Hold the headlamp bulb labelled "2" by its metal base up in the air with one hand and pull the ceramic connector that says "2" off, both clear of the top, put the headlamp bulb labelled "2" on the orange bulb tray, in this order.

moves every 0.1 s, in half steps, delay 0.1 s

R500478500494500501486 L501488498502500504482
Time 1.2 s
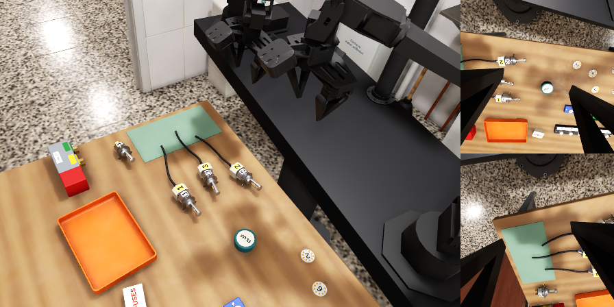C549 R519644437500600502545502411065 L544620381502600499544498410066

R497476498494504498500 L497494501502494504500
R492474497493510495500 L489506502503486507500
R486470493492520490500 L477522506504474508500
R476468486491528484500 L464538510506464509500
R471468482492534480500 L459550511508456510500
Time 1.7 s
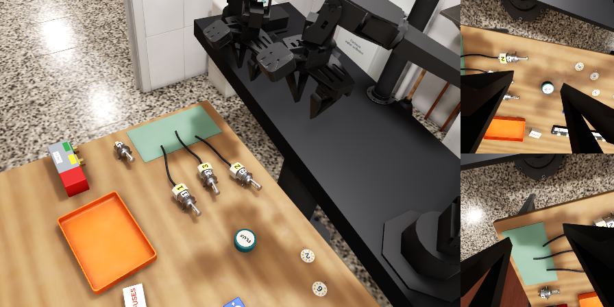C549 R518643436504600501538499408051 L542623383499600501554501416048

R466470482491536477500 L456556511508452510500
R469470481491538477500 L456556511508452510500
R471470482490538479500 L456556511509452508500
R472468484492536480500 L459554511509452508500
R474468482492536480500 L460554509508450510500
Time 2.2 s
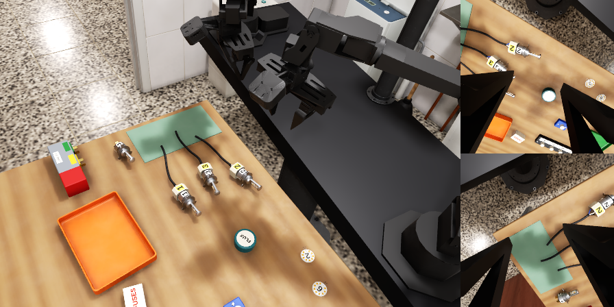C549 R513641433518598496513494401051 L533635385493600504578508438048

R471466482491536477500 L463552508508450510500
R468466483491538477500 L466550508508452510500
R466466482490538479500 L467548509508452510500
R468466480490538479500 L470548509508452510500
R470466480490536479500 L472546510507452512500
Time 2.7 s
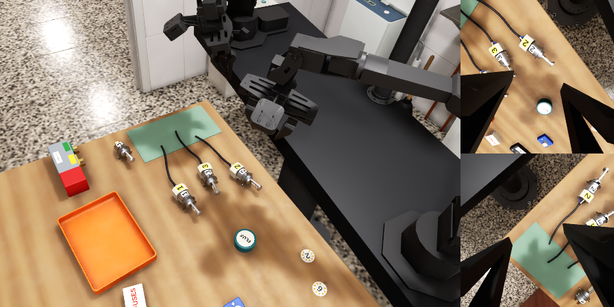C549 R507638430531594488487492401051 L527646387486599505594515469048

R473466479490536479500 L473544511507454512500
R472466481490536479500 L474542514507454512500
R472464481490536479500 L475540512508454510500
R472464481490536479500 L477540509508454510500
R471466482490538479500 L478538507508454510500
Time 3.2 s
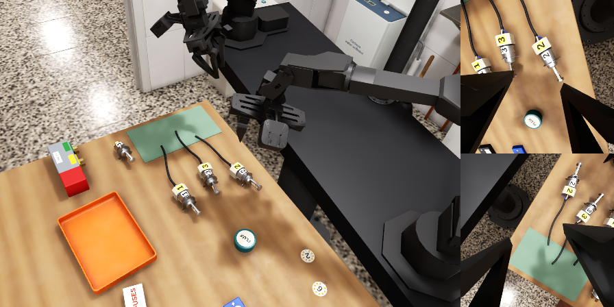C549 R502635427540589478462494408051 L522656388479598504598521503048

R469466481490538479500 L478536507507454512500
R468466483492538480500 L479536510507454512500
R470462484492536480500 L482534509507456512500
R471462485492536480500 L484534509508456510500
R471464485490536479500 L487532508508456510500
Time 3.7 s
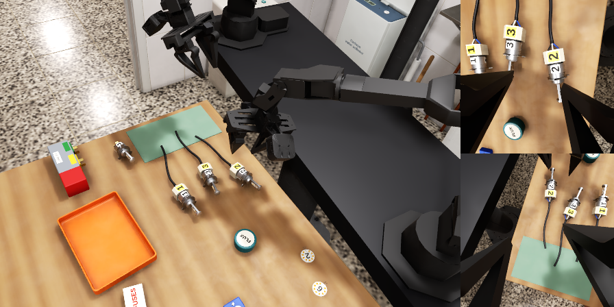C549 R496633423545582465439499420051 L518665389473596500590525536048

R471462485490538479500 L488532507508454510500
R472458488491536482500 L488528507505458511500
R474450492490532483500 L491526506506462509500
R482448495489526488500 L491524506504472508500
R487450498490520490500 L492524504503480507500
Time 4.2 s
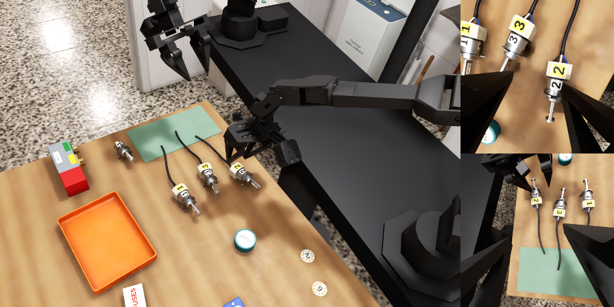C549 R490633420546576454423508436051 L517672390469595495574527562048

L493518503
hold
L498500503501498503500
hold
L499492504501500503497
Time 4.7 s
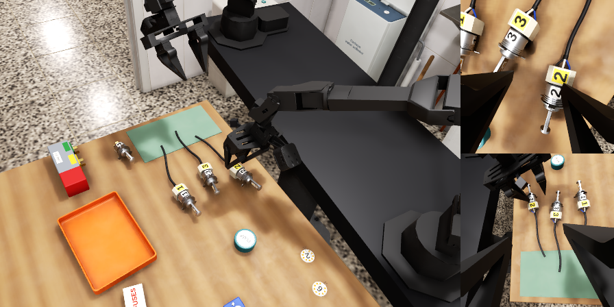C549 R490632419546574452421510440051 L516675389468595494570528566048

L504496505501500503497
L513504506
L523516506502500501500
L527528506503500502500
L525532505
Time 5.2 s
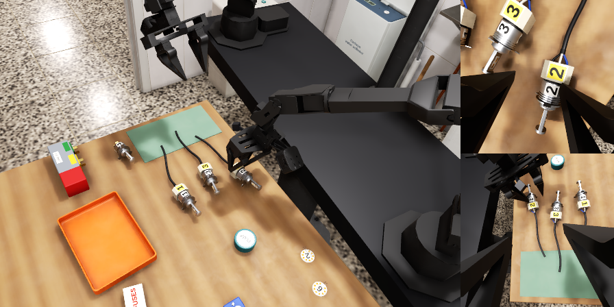C549 R490632419546574452421510440051 L519680389470595493570527566045

L518532505
L508524506
L503518507
L499512504
hold
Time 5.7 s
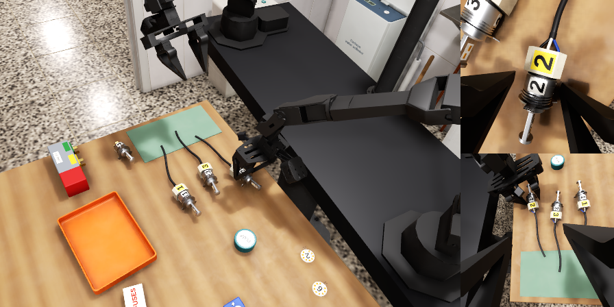C549 R490632419546574452421510440051 L522686389469595494569527567045

hold
hold
L499494504502500501460
L499494504502500501460
L498494503502500501464
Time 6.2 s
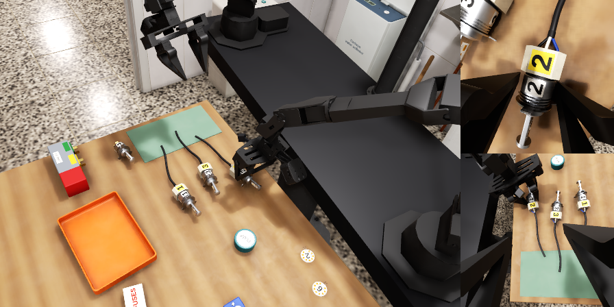C549 R490632419546574452421510440051 L522687389469595494570527567027

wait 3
R508466498 L499474504
R517474492 L499450504
R530486481 L498416506502504501500
R545496473 L490380510505506503500
R556506468 L481352516508510506500
R558516465494500501500 L475346519512512503500
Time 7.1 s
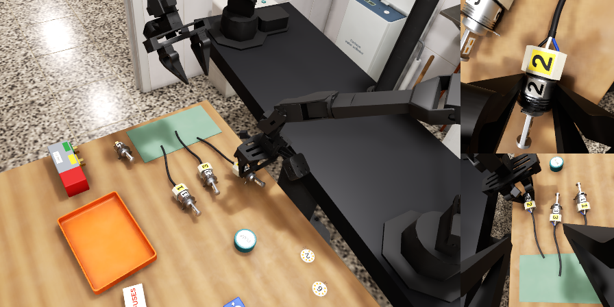C549 R493634416545574450420509440051 L523679390473596494572525565027

R555524465 L459356528515514503500
R547530467 L442372535516516501500
R538530470 L436400541515514503500
R530526474 L441436540511510502500
R522518479 L458462527506506502500
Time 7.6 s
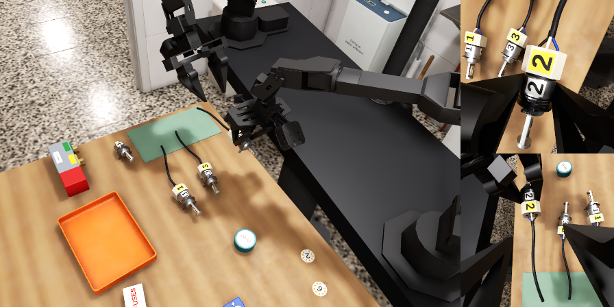C549 R502642410545573449420508440051 L516659396475597504579518558027

R516510484
R511502491
L488478504
hold
hold
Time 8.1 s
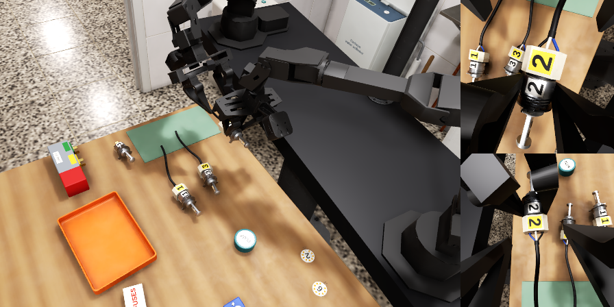C549 R504646408545573449420508440051 L512657398476597505580517557027

R511492495496506495496
R515502493498512489500
R525512485498518482500
R531514480497522479500
R534512475497518483500
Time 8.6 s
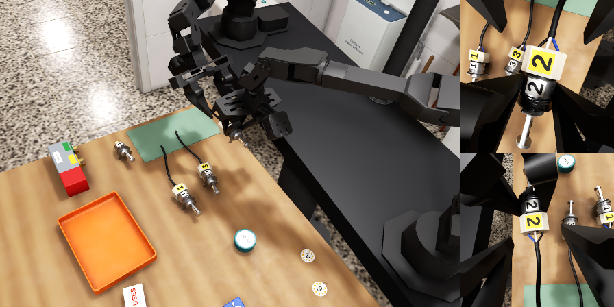C549 R505650407546572447417514446047 L512657398476597505580517557027

R533508477496512488500
R527504478
R521502483498504496500
hold
hold
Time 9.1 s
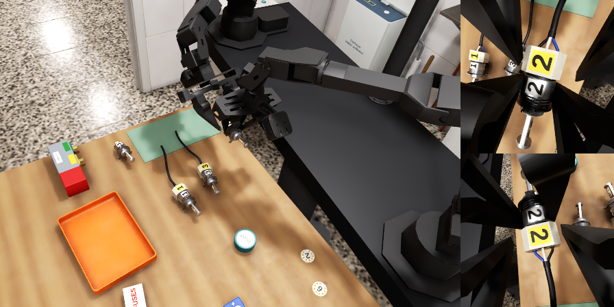C549 R509655403547569445415520452047 L512657398476597505580517557027

hold
R503482495
R502482494496500499492
R490484493494500501500
R478484493494500501460
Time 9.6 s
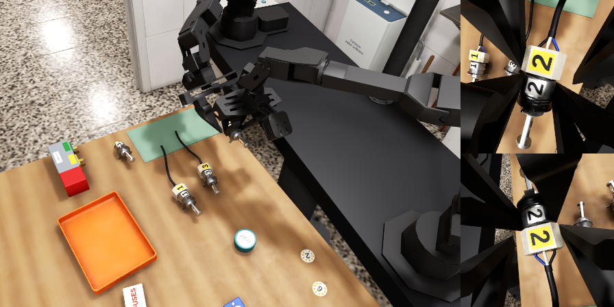C549 R510656403547569445414520452039 L512657398476597505580517557027

R477480494492500502460
R482478495 L489478498503500507500
hold
hold
R483478496494502501500
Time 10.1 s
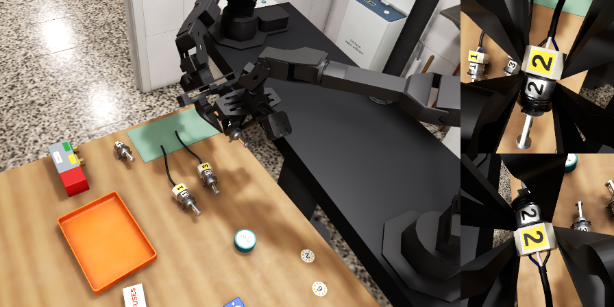C549 R509656403548568445415520451031 L512657398476597505580517557027

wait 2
R473484501496504502500 L490478486501498506500
R462490506498504503500 L488478472499496504500
R451496508498498503500 L484480463499502504500
R442500511498496503500 L483478454501504503500
R440500513499504504500 L484478453498496503500
R442500514504518505500 L486478454495482504500
R442500514507526505500 L487476455493472507500
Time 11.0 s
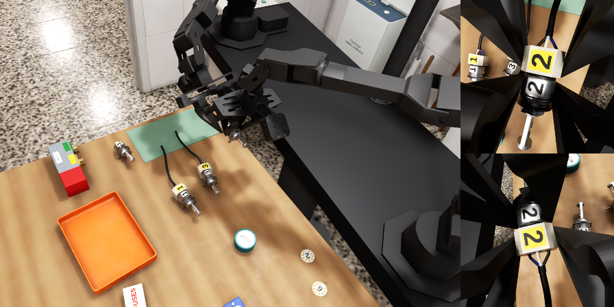C549 R508657402549568445416520450031 L512658398477597507582516555027

R443498517508526503500 L488476458493472507500
R443496517504512505500 L486474457495488507500
R444496515498496506500 L486476457499504504500
R444496515497488508500 L484476455502510501500
R443496512495488507500 L484476453503510502500
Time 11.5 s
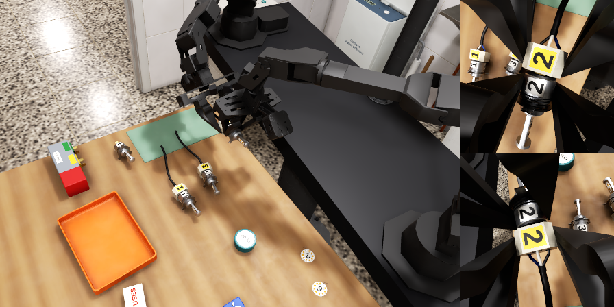C549 R508657403548569445415520451031 L512658398476597505581517556027

R442494511499504504500 L485474451499494504500
R440494513502518504500 L487474452495480507500
R440494513505526503500 L488474453493470507500
R444494515505526503500 L489472456493472507500
R443494517502512504500 L487472455497488505500
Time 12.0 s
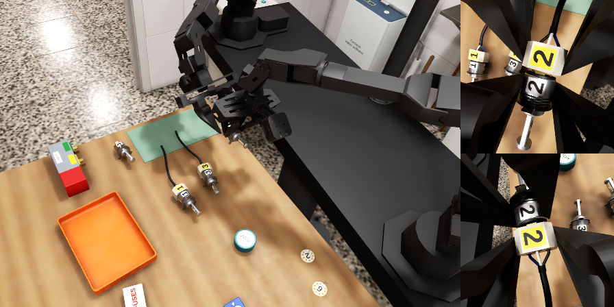C549 R508657403546569444414521454031 L512658398476597504578517560027

R442494518498498506500 L487472452499502504500
R440494517498490506500 L485472451502510504500
R439494514495490507500 L485472448502510504500
R436492512499504504500 L484470445499494504500
R436492512502520504500 L487468445495478507500
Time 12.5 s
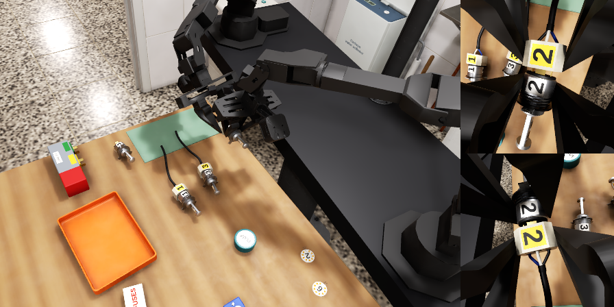C549 R508658404550569447417520448031 L512658398477597507583516553027

R436492512505528503500 L487468445493468507500
R439492514505528503500 L487468448493470507500
R444492515501512506500 L488468453495488507500
R469470506492494504500 L493466476503508507500
R493460500488484504500 L497466491505516506500
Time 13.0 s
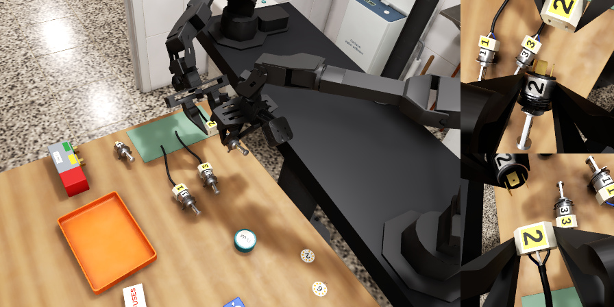C549 R500662406543572446412522458031 L511659392477597500577518561027

R498460496488484504500 L496466495508514506500
L496466495507508507500
R495472494492496502500
hold
hold
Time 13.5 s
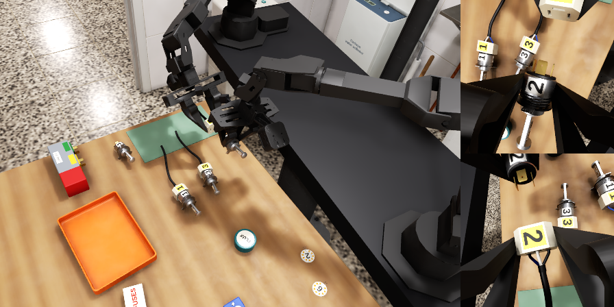C549 R500660406547571447415520452031 L511659391478597504581516557027

R496476499493498503500 L488464475503500509500
R498478503494498505500 L475462451502500511500
R513480495495496511500 L448462423501500516500
R530480484497496515500 L420466404502498518500
R550476469496494517500 L397468398503498521500
R565474455496494517500 L384480401503498521500
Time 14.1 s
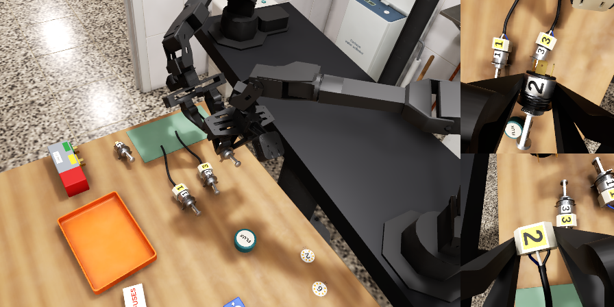C549 R501662406544574449415516451031 L504657381474596504581520556027

R565482448494494515500 L380486406501498520500
R558490447496494517500 L377488411501498520500
R548496451496496517500 L375492414501498520500
R543504454496496517500 L373496416501500520500
R536516462496494517500 L375500414500500522500
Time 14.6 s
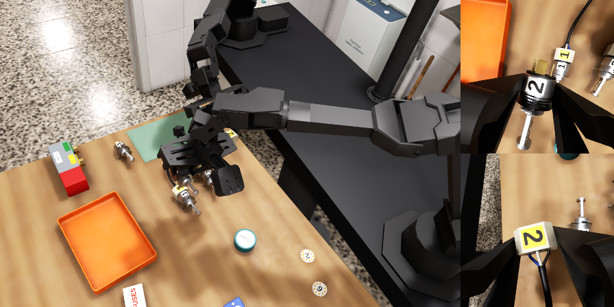C549 R513665398538579452415509447031 L482659363465594504578527556027

R527528468496494517500 L376504415499500523500
R517536475495496514500 L378512419499498526500
R509536480 L387522428498498528500
R504532483 L406534443498498528500
R502532489 L428542460498500528500
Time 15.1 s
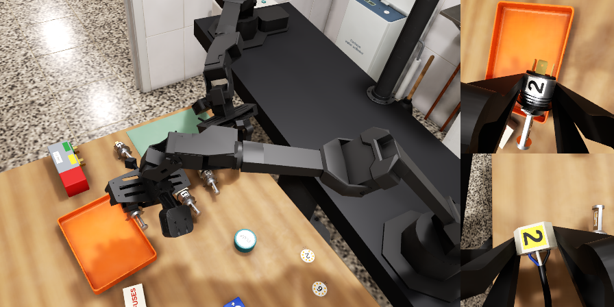C549 R517675394533582453416502445031 L459667348454589503574537556027

R503528495 L453542477
R505520496 L470538487
R506512495 L484538491
R505506493 L490532493
R505500493 L493520493
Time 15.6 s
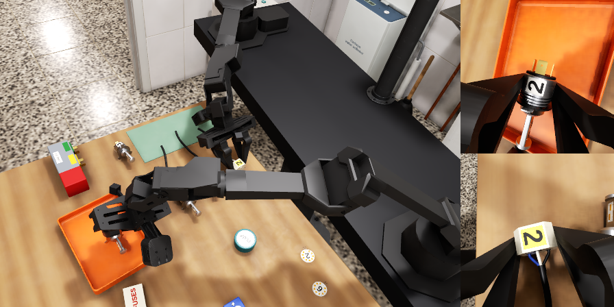C549 R517683394532582453416501445031 L452680345447585502571543556027

R505496493 L495510494
R505492493 L495502494
R505492493 L495498494
L497496493
hold
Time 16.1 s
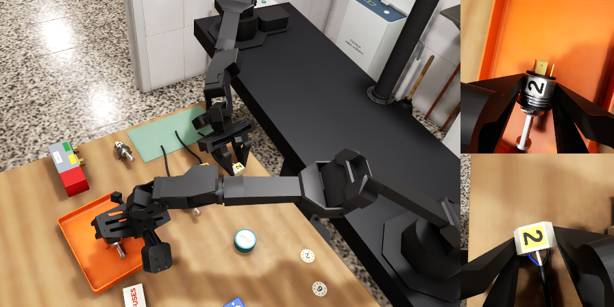C549 R517686393532582453416501445031 L451684344445584502570544556027

hold
R505476493 L499484497
R502472494496500499514 L498474499501500503513
R502470494 L498472499
L494468498
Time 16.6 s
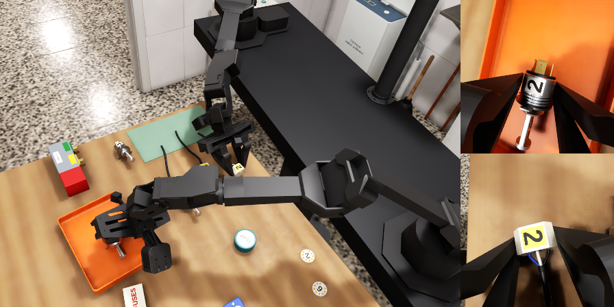C549 R517686393532582453416502445044 L452684344446584502570544556039

hold
R500466490 L494466498
R497454493 L496454499
R497438498 L498436499
R491414503492500502500 L504416498
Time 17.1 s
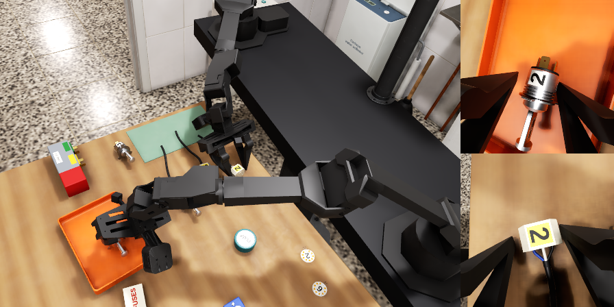C549 R517686394533583455417503445045 L452684345447585502571543556039

R487390508490500500507 L511392498500500507512
R485364519 L519364496
R484354530 L530348499
R491354542 L540348498
R501360549492502502500 L548354497
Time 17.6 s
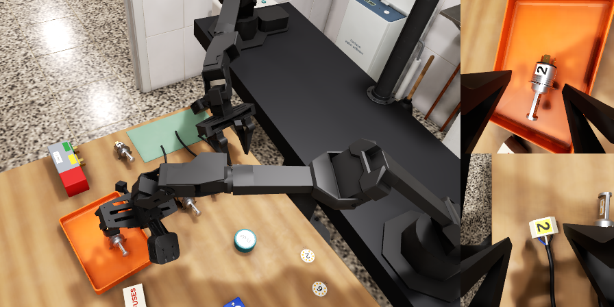C549 R516672399533583455417503444052 L457671345448585503571542556051

R508378549 L548370497
R511396544 L541388497
R511422530 L529412496
R509440516
hold
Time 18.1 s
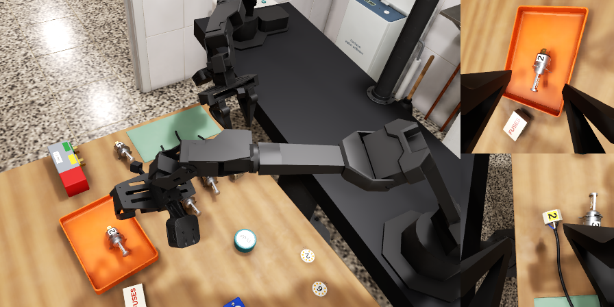C549 R517660407533583454417502445052 L465660345448585503571542556051

L501448496
hold
hold
hold
hold
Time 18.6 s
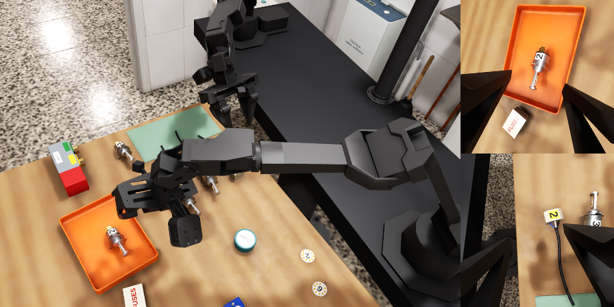C549 R517660407533583454417503445052 L465660345448585503572542556051

hold
hold
hold
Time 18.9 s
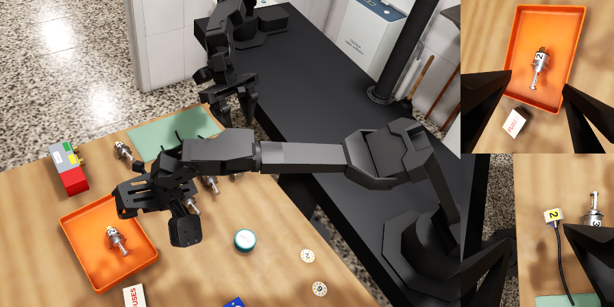C549 R517660407533583454417503445052 L465660345448585503572542556051

hold
hold
hold
hold
hold
hold
hold
hold
hold
hold
hold
hold
hold
hold
hold
hold
hold
hold
hold
hold
hold
hold
hold
hold
hold
hold
hold
hold
hold
hold
hold
hold
hold
hold
hold
hold
hold
hold
hold
hold
hold
hold
hold
hold
hold
hold
L498448496
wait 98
done
